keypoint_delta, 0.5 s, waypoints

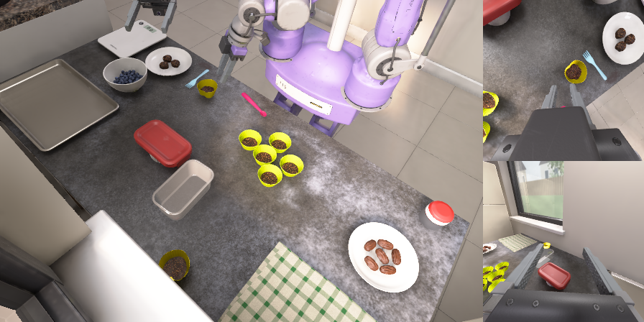R -209 427 706, -8 12 -99, -99 6 9, 80. L -21 609 764, -30 95 7, -33 -17 93, 25. Camera 1480, 5 81 58, 100 -7 0

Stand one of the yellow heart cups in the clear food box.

R500500500 L476532550499502486470487480
